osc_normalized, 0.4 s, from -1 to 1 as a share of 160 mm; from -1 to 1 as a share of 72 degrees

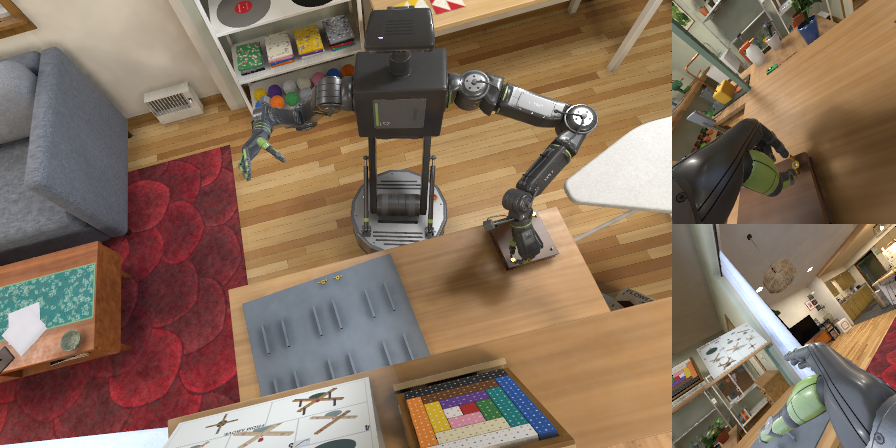R 315 -397 1211, 79 61 -8, 60 -73 32, 96, tips 15 -12 123, 21 106 124, 4 106 125, -13 107 122, -28 104 102. L 482 383 931, 1 0 -100, -87 -49 0, 9, tips 15 -30 124, 15 -64 125, 6 -43 74, -10 -40 66, -21 -39 59. Base. Camera 940 12 2226, -39 -16 -91, -8 99 -14

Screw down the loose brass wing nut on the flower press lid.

[0.005, -0.003, -0.002, 0.000, 0.000, 0.000, -1.00, 0.000, 0.000, 0.000, 0.000, 0.000, 0.000, 0.000, 0.000, 0.000, 0.000, 0.000, 0.000, 0.000, 0.000, 0.000, 0.001, -0.003, -0.009, -0.006, 0.001, 0.638, 0.81, 0.000, 0.000, 0.000, 0.000, 0.000, 0.000, 0.000, 0.000, 0.000, 0.000, 0.000, 0.000, 0.000, 0.000, 0.000, 0.000, 0.000, 0.000]
